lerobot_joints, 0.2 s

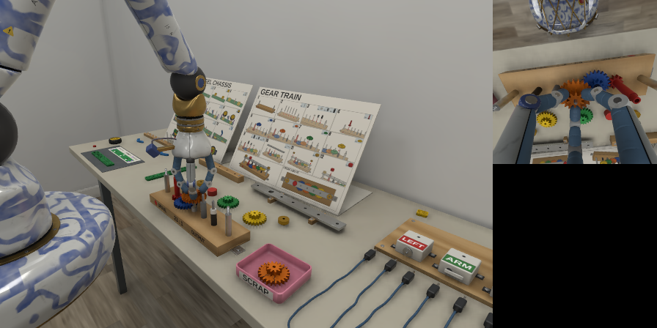R joints 8 24 14 125 -10 32 -38, 426 26 81, -1 0 -100, 62 79 0, 23, tips 0 -19 146, 17 10 146, -17 10 147. Torso joints 536. Base. Camera 65 -557 415, 62 69 -37, 74 -67 1
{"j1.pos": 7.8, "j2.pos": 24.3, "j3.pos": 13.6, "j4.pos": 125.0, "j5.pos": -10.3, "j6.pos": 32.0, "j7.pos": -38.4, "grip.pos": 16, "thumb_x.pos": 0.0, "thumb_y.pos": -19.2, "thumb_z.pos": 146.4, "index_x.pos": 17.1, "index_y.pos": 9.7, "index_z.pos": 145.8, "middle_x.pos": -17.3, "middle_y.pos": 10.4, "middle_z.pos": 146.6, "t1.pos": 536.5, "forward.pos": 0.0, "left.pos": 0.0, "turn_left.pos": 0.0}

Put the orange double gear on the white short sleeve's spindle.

{"j1.pos": 7.5, "j2.pos": 25.1, "j3.pos": 13.3, "j4.pos": 125.1, "j5.pos": -10.7, "j6.pos": 31.2, "j7.pos": -38.0, "grip.pos": 6, "thumb_x.pos": 0.0, "thumb_y.pos": -10.9, "thumb_z.pos": 142.7, "index_x.pos": 6.7, "index_y.pos": 5.0, "index_z.pos": 140.9, "middle_x.pos": -6.2, "middle_y.pos": 2.6, "middle_z.pos": 140.6, "t1.pos": 536.5, "forward.pos": 0.0, "left.pos": 0.0, "turn_left.pos": 0.0}
